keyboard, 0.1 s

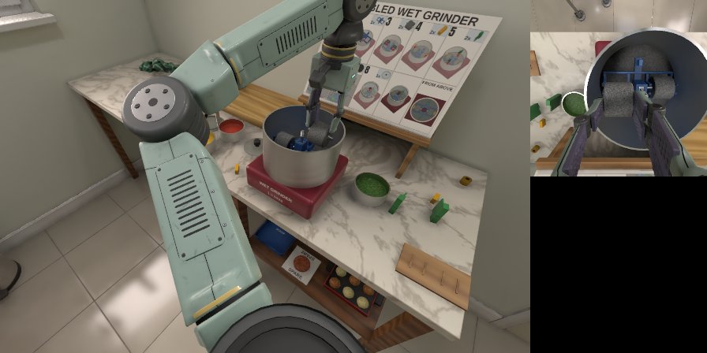R 141 316 484, 0 100 0, -78 0 62, 45. Base. Camera 1348, 0 73 69, 100 0 0

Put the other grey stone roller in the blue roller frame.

> f10 x10
